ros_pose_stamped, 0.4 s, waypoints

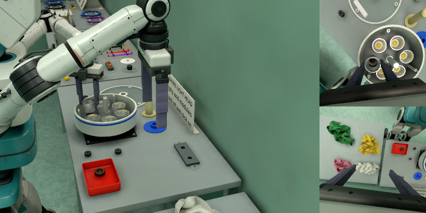R 462 -423 403, 0 0 -100, 0 100 0, 128. L 350 220 120, 0 0 -100, 89 -46 0, 57. Camera 246 -1251 866, 24 85 -47, 96 -27 0
right_pose: {position: {x: 0.4619, y: -0.4231, z: 0.4035}, orientation: {x: 0.001, y: 1.000, z: 0.000, w: 0.000}}
right_gripper: {position: 0.1280}
left_pose: {position: {x: 0.3498, y: 0.2201, z: 0.1196}, orientation: {x: -0.854, y: -0.520, z: 0.000, w: 0.002}}
left_gripper: {position: 0.0569}

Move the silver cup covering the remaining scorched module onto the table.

right_pose: {position: {x: 0.4620, y: -0.4231, z: 0.4035}, orientation: {x: 0.000, y: 1.000, z: 0.000, w: 0.001}}
left_pose: {position: {x: 0.3341, y: 0.2480, z: 0.1665}, orientation: {x: -0.854, y: -0.520, z: 0.000, w: 0.003}}
left_gripper: {position: 0.0530}
